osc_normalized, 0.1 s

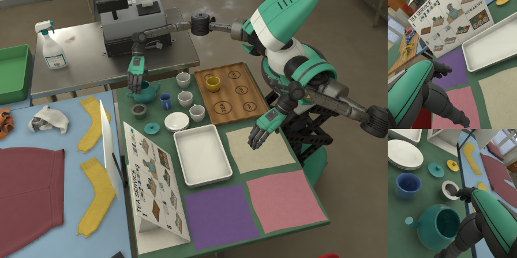R 663 -328 105, -1 0 -100, 62 79 0, 96, tips 15 -24 116, 21 118 117, 4 118 118, -12 119 114, -28 115 94. L 400 332 213, 0 1 -100, -100 0 0, 96, tips 15 12 123, 21 -106 124, 4 -106 125, -13 -107 122, -28 -104 102. Base. Camera 968 1095 1282, -24 -64 -73, -90 43 -7

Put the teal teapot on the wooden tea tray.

[-0.002, 0.001, -0.040, 0.000, 0.000, 0.000, -1.00, 0.000, 0.000, 0.000, 0.000, 0.000, 0.000, 0.000, 0.000, 0.000, 0.000, 0.000, 0.000, 0.000, 0.000, 0.000, 0.000, 0.000, 0.000, 0.000, 0.000, 0.000, -1.00, 0.000, 0.000, 0.000, 0.000, 0.000, 0.000, 0.000, 0.000, 0.000, 0.000, 0.000, 0.000, 0.000, 0.000, 0.000, 0.000, 0.000, 0.000]
